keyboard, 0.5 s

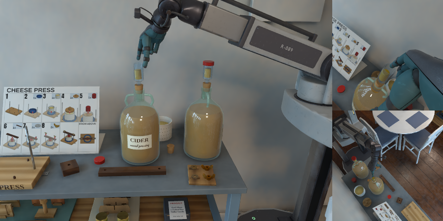R -84 188 924, -24 97 -8, -29 1 96, 64, tips 15 -9 122, 16 103 119, 6 36 87, -8 31 78, -18 32 70. Base. Camera 618, 1 38 93, 100 -1 0

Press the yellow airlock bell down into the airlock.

> w1 i1 q2 l3
